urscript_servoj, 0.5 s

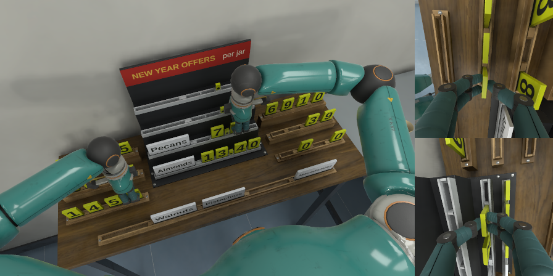R joints 113 55 -70 107 -93 93 79, 516 -93 126, 20 -3 -98, -98 4 -20, 3, tips 0 -9 145, 12 11 146, -12 12 145. L joints 107 89 -80 125 -83 79 59, 422 269 64, 0 0 -100, 100 -2 0, 4, tips 0 12 145, 12 -9 146, -12 -10 147. Torso joints 388. Base. Camera 56 124 803, 54 -14 -83, -31 -95 -4
servoj([1.9802, 0.9657, -1.2139, 1.8694, -1.6288, 1.6229, 1.3843]) # right
rq_move(249) # right
set_thumb([0.000, -0.009, 0.145]) # right
set_index([0.012, 0.011, 0.146]) # right
set_middle([-0.012, 0.012, 0.145]) # right
servoj([1.8625, 1.5580, -1.4048, 2.1875, -1.4560, 1.3849, 1.0278]) # left
rq_move(246) # left
set_thumb([0.000, 0.012, 0.145]) # left
set_index([0.012, -0.009, 0.146]) # left
set_middle([-0.012, -0.010, 0.147]) # left
set_torso([0.388])
set_base([0.000, 0.000, 0.0000])

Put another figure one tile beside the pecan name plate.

servoj([1.9790, 0.9661, -1.2145, 1.8689, -1.6304, 1.6220, 1.3832]) # right
rq_move(237) # right
set_thumb([0.000, -0.012, 0.145]) # right
set_index([0.012, 0.014, 0.146]) # right
set_middle([-0.012, 0.015, 0.145]) # right
rq_move(255) # left
set_thumb([0.000, -0.002, 0.139]) # left
set_index([0.012, 0.003, 0.142]) # left
set_middle([-0.012, 0.000, 0.142]) # left
set_base([0.000, 0.000, -0.0001])
